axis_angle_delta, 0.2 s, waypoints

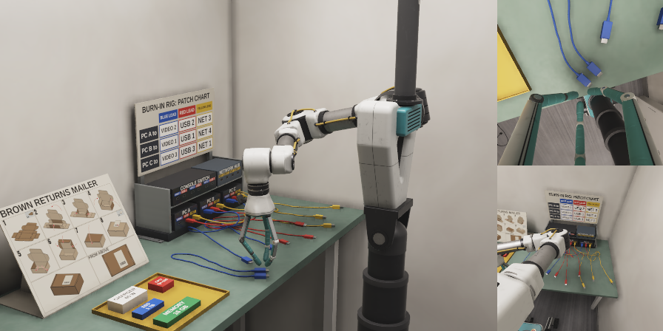R 331 92 63, -5 -3 -100, -74 -67 6, 21, tips 0 -11 199, 21 12 200, -13 8 200. Base. Camera -510 1583 781, 50 -83 -25, -86 -51 0

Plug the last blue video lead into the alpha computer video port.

position: 1.5 -0.2 -1.2; gripper: 2.0; thumb: 0.0 0.0 0.0; index: 0.0 0.0 0.0; middle: 0.1 0.0 0.0
base: 0.0 0.0 0.0
